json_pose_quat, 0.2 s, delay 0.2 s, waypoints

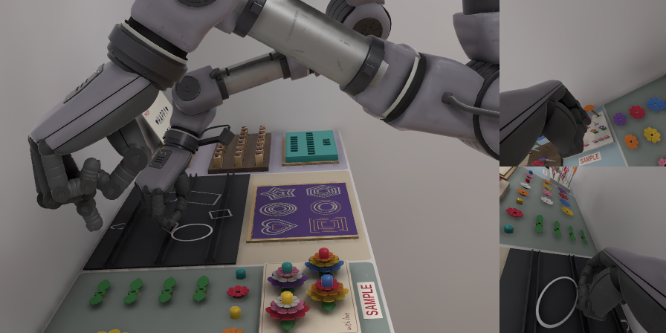R 343 -322 30, -1 0 -100, 73 69 -1, 0, tips 15 40 108, 21 50 109, 5 44 63, -12 42 56, -28 40 51. L 394 281 283, 0 0 -100, -100 0 0, 0, tips 21 -44 80, 20 -47 125, 5 -44 74, -11 -40 66, -27 -37 59. Base. Camera 315 870 500, -9 -95 -30, -99 12 -7
{"right": {"position": [0.343, -0.322, 0.030], "rotation": [0.003, -0.395, -0.918, 0.002], "gripper": 0.000, "thumb": [0.015, 0.040, 0.108], "index": [0.021, 0.050, 0.109], "middle": [0.005, 0.044, 0.063], "ring": [-0.012, 0.042, 0.056], "little": [-0.028, 0.040, 0.051]}, "left": {"position": [0.394, 0.281, 0.283], "rotation": [0.000, 0.707, -0.707, 0.000], "gripper": 0.000, "thumb": [0.021, -0.044, 0.080], "index": [0.020, -0.047, 0.125], "middle": [0.005, -0.044, 0.074], "ring": [-0.011, -0.040, 0.066], "little": [-0.027, -0.037, 0.059]}, "base": [0.000, 0.000, 0.000]}

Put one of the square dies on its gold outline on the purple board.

{"right": {"position": [0.345, -0.324, 0.030], "rotation": [-0.001, -0.430, -0.903, 0.000], "thumb": [0.016, 0.042, 0.106], "index": [0.021, 0.047, 0.107], "little": [-0.027, 0.039, 0.052]}, "left": {"index": [0.021, -0.047, 0.125]}, "base": [0.000, 0.000, -0.001]}
